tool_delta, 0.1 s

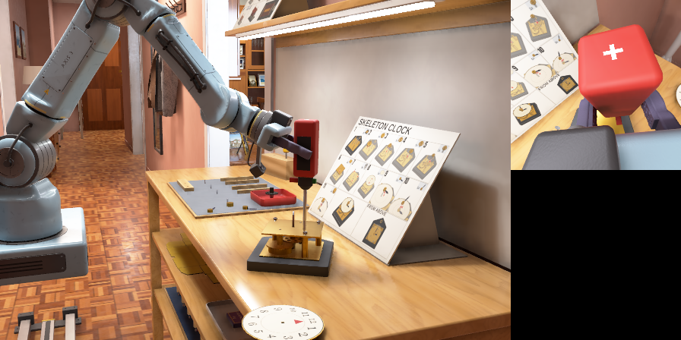R 106 151 1009, 87 40 -29, -30 -3 -95, 42. Base. Camera 387, 0 19 98, 100 0 0

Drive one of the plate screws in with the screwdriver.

R508499497501500502490 B500500500
